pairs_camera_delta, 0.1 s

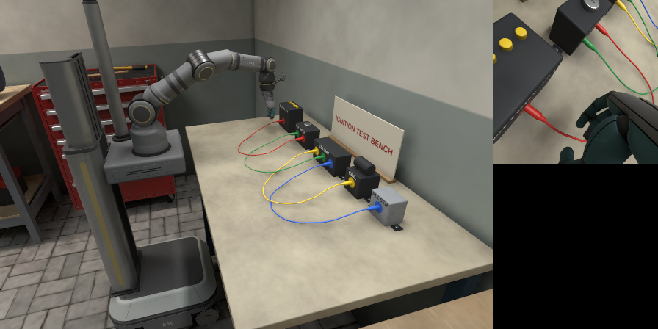R 105 -228 1377, -2 53 85, 12 85 -52, 18, tips 14 18 91, 14 61 91, 6 37 62. Base. Camera 535, -3 -88 -47

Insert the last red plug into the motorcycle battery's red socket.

position x=-48 y=-33 z=-31 rotation rx=-0.1 ry=-0.2 rz=+0.1 grip=-1 thumb thumb_x=+0 thumb_y=+1 thumb_z=+0 index index_x=+0 index_y=+0 index_z=+0 middle middle_x=+0 middle_y=+0 middle_z=+0 | base forward=+0 left=+0 turn_left=+0.0
